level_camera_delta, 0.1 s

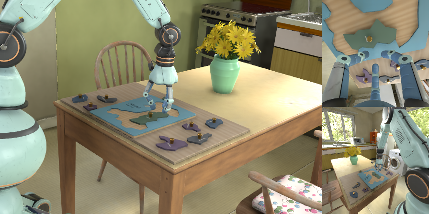R 34 521 1313, -2 100 1, 100 2 -1, 34, tips 0 -25 147, 22 12 147, -21 12 146. Base. Camera 598, 2 37 93, 100 -6 0

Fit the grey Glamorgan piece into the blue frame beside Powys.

R541499466499499499501t500500499i500500500m500500499 B500500500
